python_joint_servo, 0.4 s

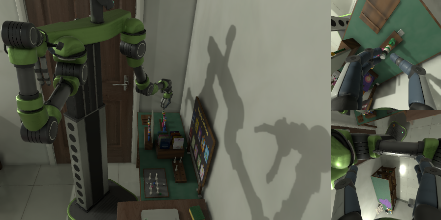R joints 58 78 109 4 108 -3, 188 -403 1703, -23 36 -90, 56 -71 -42, 126, tips 0 -75 146, 12 74 147, -12 74 147. L joints 95 19 59 10 -54 159, 47 716 890, -5 -24 -97, 22 94 -25, 17, tips 0 18 145, 12 -17 147, -12 -17 147. Torso joints 832. Base. Camera 1021 -940 2165, -42 71 -56, 83 55 9
right.servo_j([1.010, 1.356, 1.910, 0.067, 1.881, -0.060])
right.gripper.move(0.126)
right.move_thumb(0.000, -0.075, 0.146)
right.move_index(0.012, 0.074, 0.147)
right.move_middle(-0.012, 0.074, 0.147)
left.servo_j([1.650, 0.329, 1.033, 0.166, -0.938, 2.767])
left.gripper.move(0.017)
left.move_thumb(0.000, 0.018, 0.145)
left.move_index(0.012, -0.017, 0.147)
left.move_middle(-0.012, -0.017, 0.147)
torso.move(0.832)
base.move(0.000, 0.000, 0.000)

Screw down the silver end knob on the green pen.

left.servo_j([1.648, 0.328, 1.035, 0.153, -0.932, 2.797])
left.gripper.move(0.015)
left.move_thumb(0.000, 0.015, 0.145)
left.move_index(0.012, -0.014, 0.147)
left.move_middle(-0.012, -0.014, 0.147)
